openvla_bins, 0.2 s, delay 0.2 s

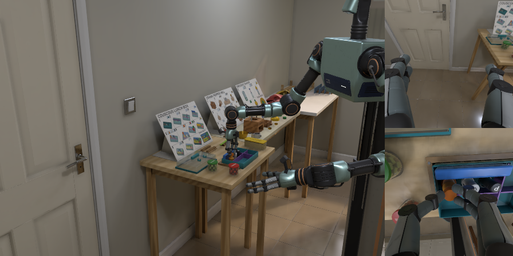R 220 139 2005, 4 94 33, 54 -30 79, 12, tips 0 -15 145, 12 13 147, -12 15 146. L 244 195 1302, -81 17 56, 52 -22 82, 126, tips 0 75 145, 12 -74 147, -12 -74 147. Base. Camera 1661, -1 -95 -30

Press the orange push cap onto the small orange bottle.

129 131 129 128 128 128 0 128 128 128 128 128 128 128 128 128 128 128 128 128 128 128 255 128 128 128 128 128 128 128 128 128 128 128 128
